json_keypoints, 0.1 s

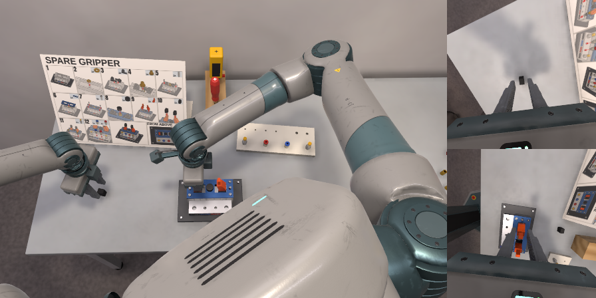R 434 -15 122, 0 -1 -100, 96 -29 0, 30. L 531 273 53, 0 0 -100, 86 -51 0, 34. Base. Camera 72 36 1053, 42 -15 -90, -31 -95 1
{"right": {"points": [433.8, -13.6, 242.4, 409.9, -7.5, 122.3, 458.2, -22.1, 122.6]}, "left": {"points": [530.9, 273.7, 172.7, 554.6, 259.6, 52.8, 507.7, 287.3, 52.7]}, "base": [0.0, 0.0, 0.000]}

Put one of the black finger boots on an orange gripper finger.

{"right": {"points": [451.0, -19.8, 286.9, 426.9, -14.2, 166.8, 475.5, -28.1, 167.0]}, "left": {"points": [530.6, 273.7, 172.9, 554.3, 259.7, 52.9, 507.4, 287.4, 52.8]}, "base": [-0.1, 0.0, 0.000]}
